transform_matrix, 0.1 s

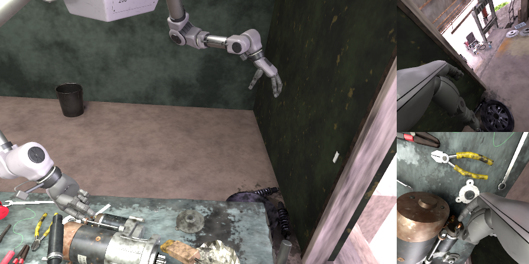R 193 -394 48, 92 18 -35, -38 18 -91, 9, tips 15 30 125, 22 63 126, 5 44 74, -11 40 66, -27 38 60. L 429 403 187, 0 0 -100, -100 0 0, 96, tips 15 12 123, 26 -105 124, 5 -106 125, -16 -106 122, -40 -102 103. Base. Camera 670 -751 706, -35 76 -55, 88 46 7
right matrix: 0.098 -0.383 0.919 0.193 -0.968 0.179 0.177 -0.394 -0.233 -0.906 -0.353 0.048; gripper: 0.009; thumb: 0.015 0.030 0.125; index: 0.022 0.063 0.126; middle: 0.005 0.044 0.074; ring: -0.011 0.040 0.066; little: -0.027 0.038 0.060
left matrix: 0.000 -1.000 0.000 0.429 -1.000 0.000 0.000 0.403 0.000 0.000 -1.000 0.187; gripper: 0.096; thumb: 0.015 0.012 0.123; index: 0.026 -0.105 0.124; middle: 0.005 -0.106 0.125; ring: -0.016 -0.106 0.122; little: -0.040 -0.102 0.103
base: 0.000 0.000 0.000

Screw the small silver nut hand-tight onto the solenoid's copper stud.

right matrix: 0.105 -0.385 0.917 0.194 -0.973 0.151 0.175 -0.394 -0.206 -0.910 -0.359 0.048; thumb: 0.015 0.029 0.125; index: 0.022 0.064 0.126
